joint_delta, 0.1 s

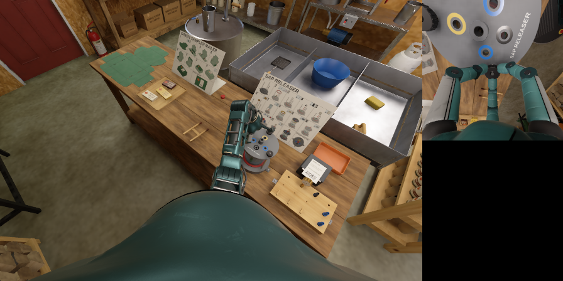R joints 12 31 77 -28 -81 -135, 573 -155 200, 0 0 -100, -52 86 0, 21, tips 0 -19 150, 16 9 151, -16 9 150. Torso joints 819. Base. Head 1 57. Camera 100 2 900, 54 1 -84, 3 -100 0

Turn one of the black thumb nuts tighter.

R481560390398380765485t500528482i467480472m533480473 B500500500
